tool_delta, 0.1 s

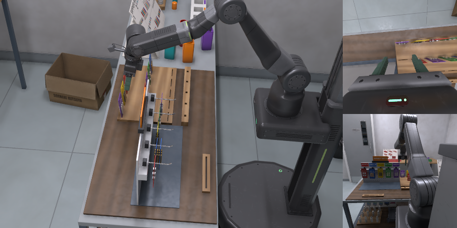R -127 1162 1446, -15 99 1, 6 0 100, 68. Base. Camera 1375, 3 68 73, 100 -4 0

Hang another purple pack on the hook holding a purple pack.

R512508534500503500500
